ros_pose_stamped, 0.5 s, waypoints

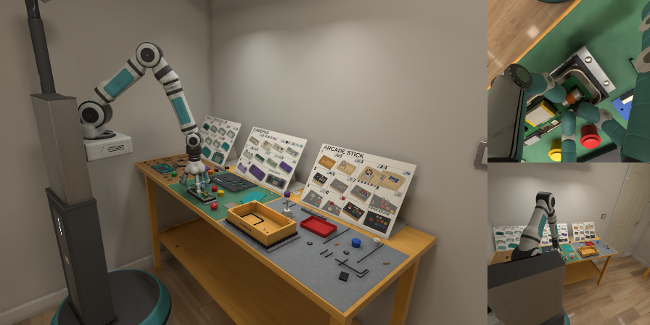R 384 -278 883, 0 0 -100, 98 -19 0, 22, tips 0 -19 132, 104 -34 136, 11 15 133, -11 15 133, -105 -34 136. Base. Camera -423 -1377 1465, 69 66 -31, 69 -72 1
pose: {position: {x: 0.3845, y: -0.2777, z: 0.8827}, orientation: {x: 0.772, y: 0.635, z: -0.001, w: 0.001}}
gripper: {position: 0.0219}
thumb: {thumb_x: 0.0000, thumb_y: -0.0190, thumb_z: 0.1324}
index: {index_x: 0.1045, index_y: -0.0338, index_z: 0.1362}
middle: {middle_x: 0.0106, middle_y: 0.0153, middle_z: 0.1326}
ring: {ring_x: -0.0114, ring_y: 0.0155, ring_z: 0.1325}
little: {little_x: -0.1048, little_y: -0.0339, little_z: 0.1360}
base: {forward: 0.0000, left: 0.0000, turn_left: 0.000}

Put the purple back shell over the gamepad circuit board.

pose: {position: {x: 0.3845, y: -0.2776, z: 0.9100}, orientation: {x: 0.772, y: 0.635, z: -0.001, w: 0.000}}
gripper: {position: 0.0224}
thumb: {thumb_x: 0.0000, thumb_y: -0.0192, thumb_z: 0.1324}
index: {index_x: 0.1129, index_y: -0.0367, index_z: 0.1290}
middle: {middle_x: 0.0112, middle_y: 0.0157, middle_z: 0.1324}
ring: {ring_x: -0.0120, ring_y: 0.0154, ring_z: 0.1324}
little: {little_x: -0.1128, little_y: -0.0363, little_z: 0.1298}
base: {forward: 0.0000, left: -0.0002, turn_left: 0.000}
